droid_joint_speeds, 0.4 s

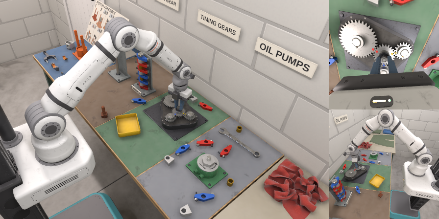R joints 1 49 89 0 42 162, 661 -8 86, 0 0 -100, 30 -95 0, 20. Torso joints 558. Base. Camera 0 -792 1009, 43 59 -68, 81 -58 1

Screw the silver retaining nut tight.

[0.00, 0.00, 0.00, 0.00, 0.01, 0.06, 0.70, 0.000, 0.000, 0.000, 0.000]
